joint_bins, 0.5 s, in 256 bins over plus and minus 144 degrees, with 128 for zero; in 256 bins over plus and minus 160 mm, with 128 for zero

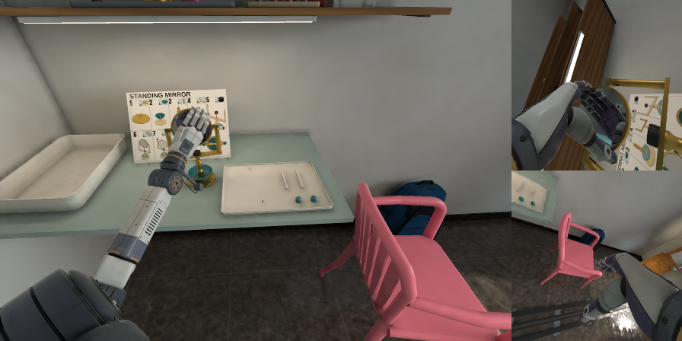R joints 80 72 -43 132 85 -95 46, 418 -270 304, 0 0 -100, 99 17 0, 96, tips 15 -12 123, 21 106 124, 4 106 125, -13 107 122, -28 104 102. L joints 1 37 27 93 38 6 -56, 569 644 224, 65 76 0, -54 47 -70, 96, tips 16 25 116, 21 -120 116, 4 -119 119, -12 -115 118, -28 -110 98. Torso joints 641. Base. Head 36 36. Camera 120 51 568, 65 48 -59, 59 -81 0

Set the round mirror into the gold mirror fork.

128 128 128 128 128 128 128 255 128 128 128 128 128 128 128 128 128 128 128 128 128 128 128 128 128 129 129 128 126 128 255 128 128 128 128 128 128 128 128 128 128 128 128 128 128 128 128 128 128 128 128 128
